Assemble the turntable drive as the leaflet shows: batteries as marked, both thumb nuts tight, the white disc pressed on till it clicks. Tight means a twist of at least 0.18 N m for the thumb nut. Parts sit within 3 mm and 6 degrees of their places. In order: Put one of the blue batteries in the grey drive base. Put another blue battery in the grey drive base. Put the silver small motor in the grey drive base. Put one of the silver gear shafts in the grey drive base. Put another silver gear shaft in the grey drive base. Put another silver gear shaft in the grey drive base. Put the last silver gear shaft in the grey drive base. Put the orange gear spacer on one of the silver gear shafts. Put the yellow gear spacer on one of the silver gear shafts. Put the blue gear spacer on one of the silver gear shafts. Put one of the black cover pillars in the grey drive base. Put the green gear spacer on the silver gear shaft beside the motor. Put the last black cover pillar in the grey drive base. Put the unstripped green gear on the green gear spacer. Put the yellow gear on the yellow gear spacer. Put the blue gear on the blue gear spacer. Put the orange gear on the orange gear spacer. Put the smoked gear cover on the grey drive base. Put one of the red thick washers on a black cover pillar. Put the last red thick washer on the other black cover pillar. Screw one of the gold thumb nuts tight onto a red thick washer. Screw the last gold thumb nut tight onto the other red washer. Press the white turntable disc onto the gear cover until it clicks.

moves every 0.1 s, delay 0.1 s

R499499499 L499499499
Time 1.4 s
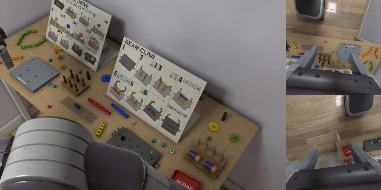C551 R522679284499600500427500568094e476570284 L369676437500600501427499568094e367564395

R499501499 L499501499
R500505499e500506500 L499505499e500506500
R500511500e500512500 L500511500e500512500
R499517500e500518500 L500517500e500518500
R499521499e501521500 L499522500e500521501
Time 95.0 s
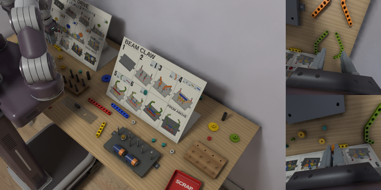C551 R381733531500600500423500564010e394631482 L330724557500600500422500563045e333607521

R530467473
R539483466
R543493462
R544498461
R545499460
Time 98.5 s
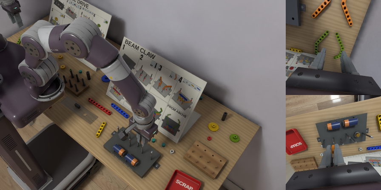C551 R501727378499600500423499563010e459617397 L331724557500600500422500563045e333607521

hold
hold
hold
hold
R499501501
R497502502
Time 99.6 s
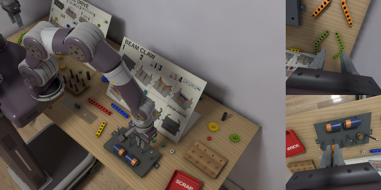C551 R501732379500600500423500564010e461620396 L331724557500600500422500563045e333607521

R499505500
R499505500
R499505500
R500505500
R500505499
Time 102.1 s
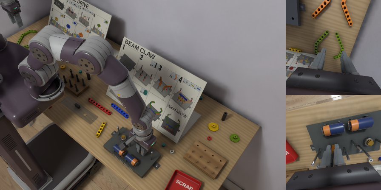C551 R501746379500600500423500564010e467630394 L331724557500600500422500563045e333607521

R499500500500500500508
hold
hold
R500497500
R500487500
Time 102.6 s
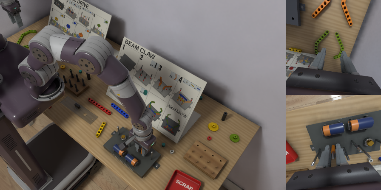C551 R501746379499600500423500564018e467630394 L331724557500600500422500563045e333607521

R499476501
R497463504499500500500
R493459511499501500507
R486468527500502500500
R480482541500504500500
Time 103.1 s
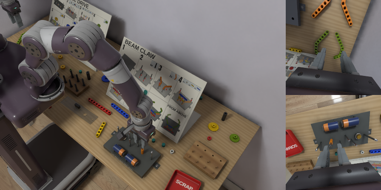C551 R499731382500600498423501564025e461620398 L331724557500600500422500563045e333607521

R476490549500505501500
R476491550500505501500
R476492549501505500500
R475492550501505500500
R474492551501505501500
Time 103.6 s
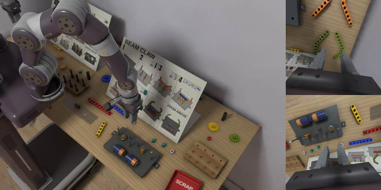C551 R487726407501600497429502571025e452610412 L331724557500600500422500563045e333607521

R475493550501504501500
R475493550501505500500
R475494551501505500500
R476494551501505501500
R476494551501505501500
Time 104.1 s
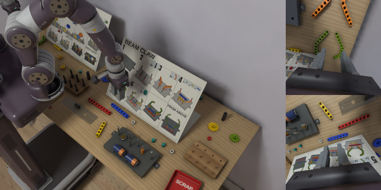C551 R474722433501600496436504577025e441604425 L331724557500600500422500563045e333607521

R477494550501505500500
R478495551501505500500
R480496552501505500500
R482496551501505501500
R485497547502505501500
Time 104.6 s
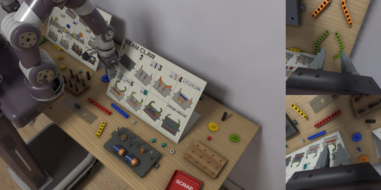C551 R463719459502600495443506582025e434603437 L330724557500600500422500563045e333607521

R489498543502504500500
R493500539501504500500
R497501537501504500500
R503503538501504500500
R509504540501504500500
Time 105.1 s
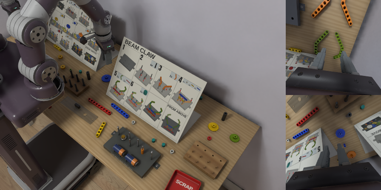C551 R460719481502600495450506586025e433606449 L330724557500600500422500563045e333607521

R514506537501504500500
R518507531501504500500
R523509525502504500500
R527510521502504500500
R529511515502503500500
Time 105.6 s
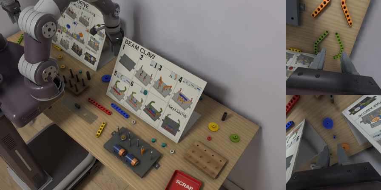C551 R469723498502600495456505590025e439614461 L330724557500600500422500563045e333607521

R531513510502503500500
R537518506502503500500
R541523502502503500500
R542529499502503500500
R538532497502503500500
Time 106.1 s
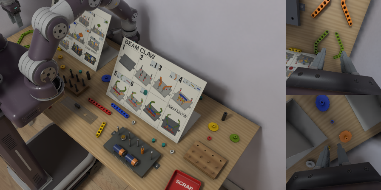C551 R487732502500600497461503592025e451626466 L330724557500600500422500563045e333607521

R529528497502502500500
R520521497502502499500
R510511497
hold
hold
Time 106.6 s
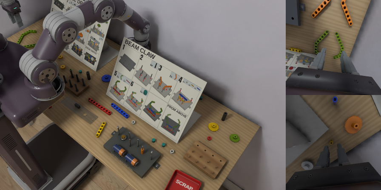C551 R498743501499600499464500593025e461639467 L331724557500600500422500563045e333607521

hold
R498507497498500499500
R496515495495500498496
R497519495
R498518497498500499500
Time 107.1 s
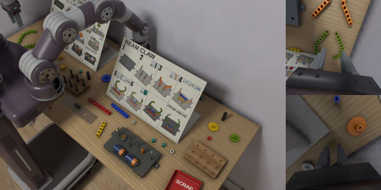C551 R497747500501600495464505593021e461641468 L331724557500600500422500563045e333607521

R499516497
R500513498
R500507498
R500502499
hold
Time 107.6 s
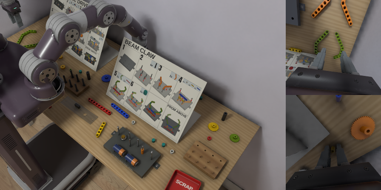C551 R497754500502600494465506593021e462646469 L331724557500600500422500563045e333607521

R500499499500500500479
hold
hold
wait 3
R498487500
R494474501499499500500
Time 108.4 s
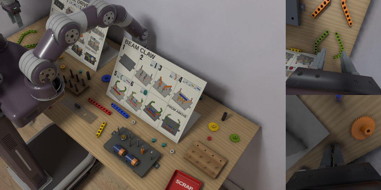C551 R497754500502600494465506593010e462646469 L331724557500600500422500563045e333607521

R484462502499497500500
R475457503499494500500
R468457503499493500500
R464461501498494500500
R464470498498494500500
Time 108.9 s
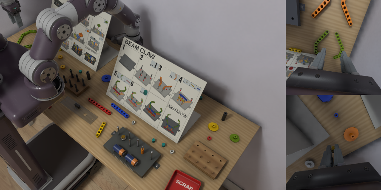C551 R488736501504600494458507590010e453630467 L330724557500600500422500563045e333607521

R466478495499494501500
R468483490500495501500
R469485486500495501500
R471487480500494501500
R474490475499494501500
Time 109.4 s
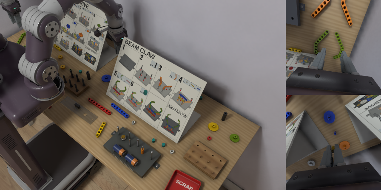C551 R471724498505600493449509586010e440616462 L331724557500600500422500563045e333607521

R479492468500494501500
R483493463500493501500
R489494461500493502500
R494496460500493502500
R499498459500494501500
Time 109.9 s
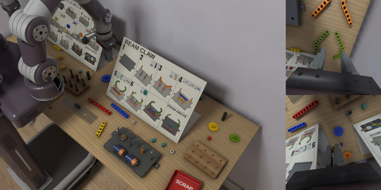C551 R461720481504600494439507579010e433607451 L330724557500600500422500563045e333607521

R503499456500493501500
R507501451501492502500e501494472
R511503446502492502500e504496471
R514503444502492501500
R515504444501491501500
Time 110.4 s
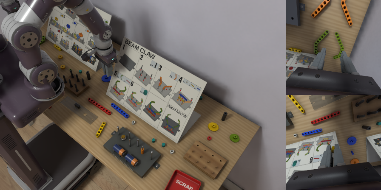C551 R463720458501600498429502570010e434603437 L330724557500600500422500563045e333608521

R517505443500491500500e514500477
R519505444499491499500e516501477
R520505444499491499500
R520506443498491499500
R520506444498492499500
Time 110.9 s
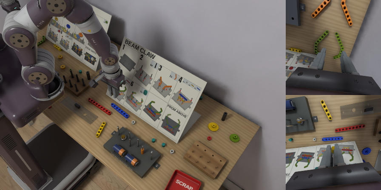C551 R472723430500600502418499557010e441603424 L331724557500600500422500563045e333607521

R521506444498492499500
R521506444497491500500
R521505445497491500500
R520505446498492500500
R518507450499493500500
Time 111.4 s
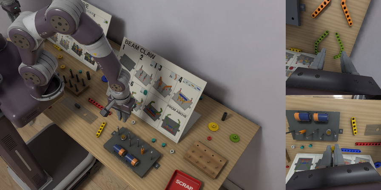C551 R482726402500600501410500544010e449608409 L331724557500600500422500563045e333607521

R512512465499495500500
R507517482499497500500
R503512493
R501504498
hold
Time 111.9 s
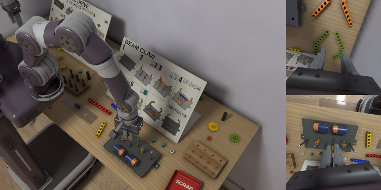C551 R488732387499600500407499537010e456615400 L331724557500600500422500563045e333607521

hold
hold
hold
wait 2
R500501500
R500503500
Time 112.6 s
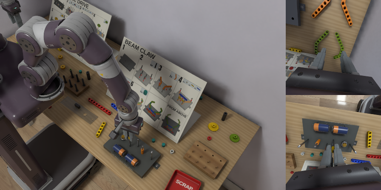C551 R488733387500600500407500537010e456615400 L331724557500600500422500563045e333607521

R499505500
R499505500
R500504500
R500504500
R500505499
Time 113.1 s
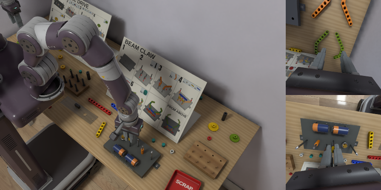C551 R488735387500600500407500537010e457617400 L331724557500600500422500563045e333607521

R499505499
R499505500
R500505500
R500505500
R499505500
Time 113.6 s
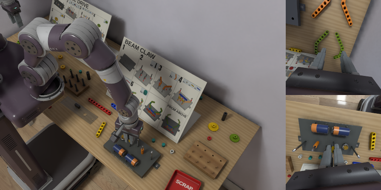C551 R488738387500600500407500537010e459619399 L331724557500600500422500563045e333607521

R499505500
R500504500
R500504500
R500505500
R499505500
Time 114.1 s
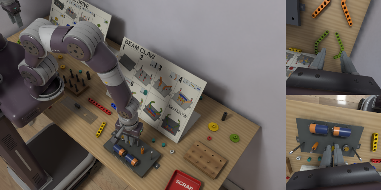C551 R488741387500600500407500537010e460621398 L331724557500600500422500563045e333607521

R499505500
R499505500
R500505500
R500505500
R500505500
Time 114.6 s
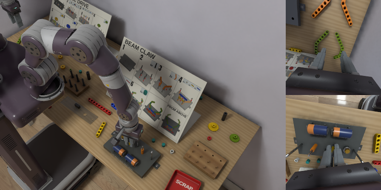C551 R488744387499600500407499537010e462623398 L331724557500600500422500563045e333607521

R500505500
R500505500
R500505500
R500504500
R500504500
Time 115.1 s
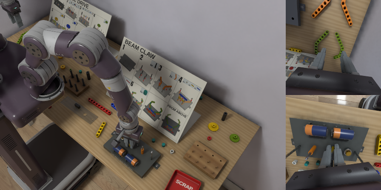C551 R488747387499600500407499537010e463625397 L331724557500600500422500563045e333607521

R500505500
R500505500
hold
R500500500
hold
